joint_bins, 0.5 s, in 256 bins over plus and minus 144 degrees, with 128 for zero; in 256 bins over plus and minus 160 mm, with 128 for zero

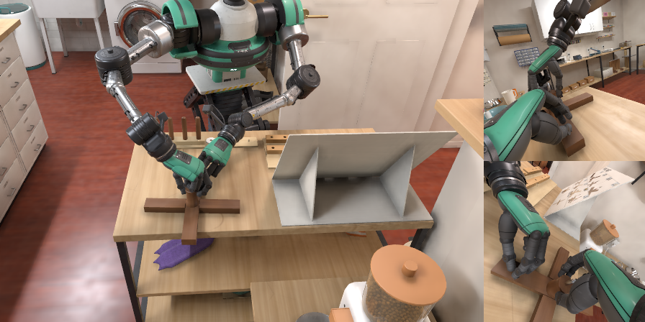R joints 88 60 -83 66 118 -67 -62, 587 -356 66, 0 0 -100, 49 87 0, 25, tips 12 25 124, 24 64 124, 6 66 124, -10 41 57, -22 42 51. L joints 65 -6 -79 69 24 -25 62, 500 -320 38, 5 -62 -78, -76 49 -43, 4, tips 14 -38 124, 24 -57 125, 6 -57 125, -10 -40 66, -22 -39 59. Torso joints 231. Base. Camera 1337 -581 757, -71 35 -61, 42 91 3

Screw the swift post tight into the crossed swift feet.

128 128 128 128 128 128 128 122 129 117 128 128 139 129 128 138 129 128 128 131 127 128 131 128 128 128 128 128 128 128 54 130 128 128 128 128 128 128 128 128 128 128 128 128 128 128 128 128 128 128
